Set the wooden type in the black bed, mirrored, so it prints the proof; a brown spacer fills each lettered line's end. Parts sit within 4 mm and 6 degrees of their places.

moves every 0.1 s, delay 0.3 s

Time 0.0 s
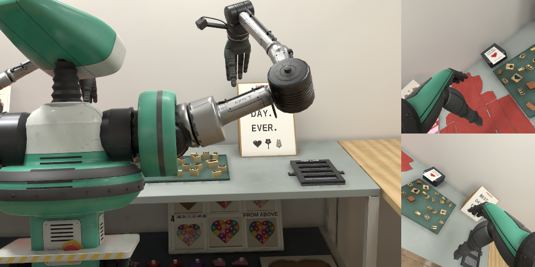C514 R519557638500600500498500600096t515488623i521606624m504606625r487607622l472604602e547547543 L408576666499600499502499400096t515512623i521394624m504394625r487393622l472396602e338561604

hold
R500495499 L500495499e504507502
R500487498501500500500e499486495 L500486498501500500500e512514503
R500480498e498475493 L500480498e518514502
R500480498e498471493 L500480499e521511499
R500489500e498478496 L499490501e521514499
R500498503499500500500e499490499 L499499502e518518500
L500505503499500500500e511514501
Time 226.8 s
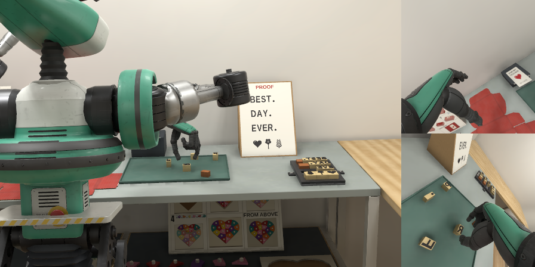C514 R480622667501599486600500502024t515520624i515574625m506543574r490540566l478539559e517560616 L397537697500600499500499400096t515512623i521394624m504394625r487393622l472396602e340541635

hold
hold
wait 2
R501499500
hold
hold
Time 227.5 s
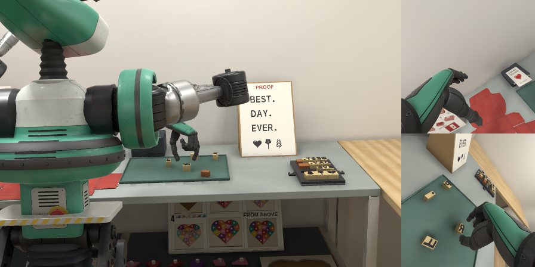C514 R480623667500599487600500501024t515520624i515574625m506543574r490540566l478539559e517560617 L397537697500600499500499400096t515512623i521394624m504394625r487393622l472396602e340541635

R500500499
R500501499t500503500i500498500
R500509499t500509500i500493500e498498502
R500516499t500505500i500490500e497496503
R501514499t500504500i500496500e497496503
R501508499t500504500i500496500e498497502
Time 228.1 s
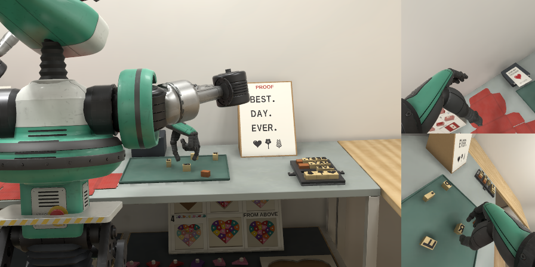C514 R480623667500599487600500501022t515522624i515573625m506543574r490540566l478539559e517560616 L397537697500600499500499400096t515512623i521394624m504394625r487393622l472396602e340541635

R500503500
Rt500502499i500496499
Rt501506498i501492498m500500498r500500498l501500498
R500499499t501510497i502488497m500500497r500500497
R500493500t501511497m500500497r500500497l501500497
R500485500t501512497i501489497m500500497r500500497
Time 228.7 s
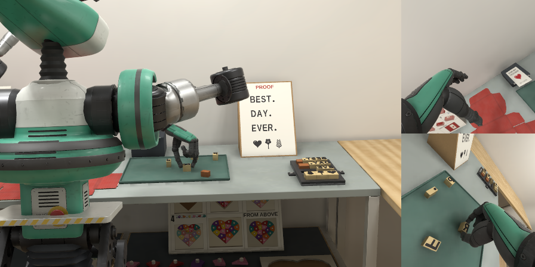C514 R480629666500599487600500501012t515528625i515566625m506543574r490540566l478539559e516558617 L397537697500600499500499400096t515512623i521394624m504394625r487393622l472396602e340541635

R501479499m500500497r500500497l501500498
R505478498m500500497r500500497l500500498
R513481496499496499500m500500497r500501497l500500498
R523486495499492498500
R535492492500486498500m500500497r500501497l500501498
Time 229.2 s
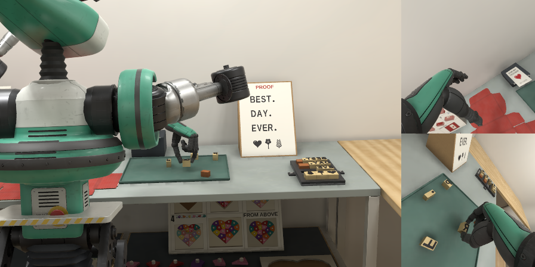C514 R481623666500599487600500501011t515528624i515564625m506543569r490540561l479539556e517557617 L397537697500600499500499400096t515512623i521394624m504394625r487393622l472396602e340541635

R544497489500481497500e528500458
R551500486500477497500e528504449
R555501486500474496500m500501498r500501499l500501499e527511439
R556501485501473496500
R556500485502473496500
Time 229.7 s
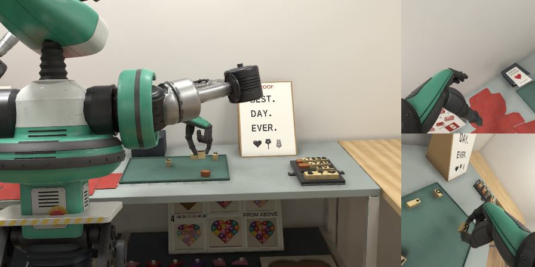C514 R496617663506599487598497521011t515528624i515564625m506543565r490541557l478540552e526555604 L397537697500600499500499400096t515512623i521394624m504394625r487393622l472396602e340541635

R557500484502472496500
R557500485503472496500
R557500485503473496500e489525431
R558500485504473496500
R558500485504472497500
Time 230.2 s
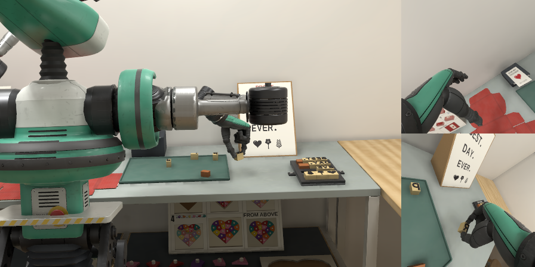C514 R526617657517598494576491564011t515528624i515564625m506544563r490542556l478541551e537565567 L397537697500600499500499400096t515512623i521394624m504394625r487393622l472396602e340541635

R559500484504473497500
R555499485505475497500e491499477
R551499486505477498500
R544500489505480498500
R536502492504484498500
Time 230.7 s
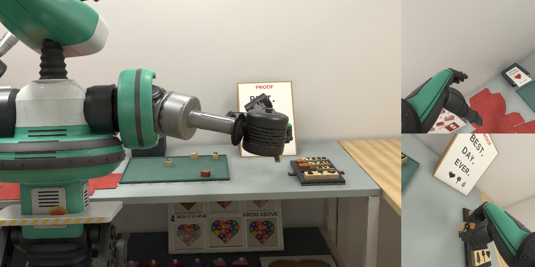C514 R553617651523597506539485591011t515528624i515564625m506544563r490542556l478541551e531572539 L397537696500600499500499400096t515512623i521394624m504394625r487393622l472396602e340541635

R523506495503488499500
R513508497502492499500e502503505
R506506498
hold
hold
